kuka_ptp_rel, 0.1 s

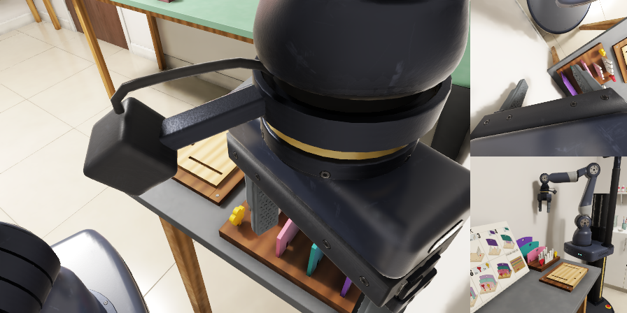R joints 38 -1 96 0 85 -38, 295 -181 301, 0 0 -100, -1 100 0, 87. Torso joints 466. Camera 201 -254 516, 36 62 -70, 83 -55 -6

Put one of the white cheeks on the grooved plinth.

PTP_REL {A1 -3.97, A2 0.08, A3 0.99, A4 -0.07, A5 -1.08, A6 2.96}
GRIP(46.8)
